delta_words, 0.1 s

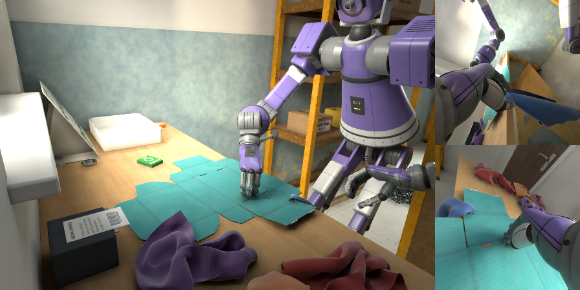R 112 400 728, -2 100 -10, -7 -10 -99, 0, tips 14 55 119, 21 45 123, 4 50 123, -13 51 122. L 389 378 664, -60 80 3, 42 35 -84, 19, tips 15 -30 124, 21 -64 125, 4 -64 125, -13 -65 122. Base. Camera 1155, 1 33 94, 100 -2 0

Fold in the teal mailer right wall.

R down 21 away 7 tipaway 2t505516491i498489495m501492497r500500500 L left 13 down 13 away 7 tipnear 6 cw 6 tipleft 3 open 10t500507500i500493500m500493500r500493500 B500500500
